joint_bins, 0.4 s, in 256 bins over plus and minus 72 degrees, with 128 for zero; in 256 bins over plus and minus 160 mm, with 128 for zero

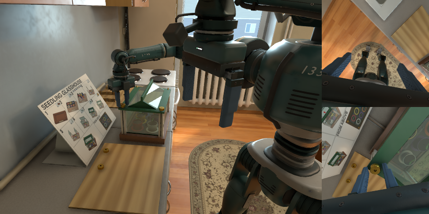R joints 92 80 -95 85 -89 86 79, 421 -529 195, 0 0 -100, -97 -26 0, 32. L joints 126 22 -97 91 -57 96 -111, 413 53 430, 0 0 -100, 0 -100 0, 110. Torso joints 497. Base. Camera 645 347 596, -39 -82 -42, -91 42 2

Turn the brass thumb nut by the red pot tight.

136 128 119 129 129 127 45 75 129 128 128 128 129 128 128 255 127 128 128 128
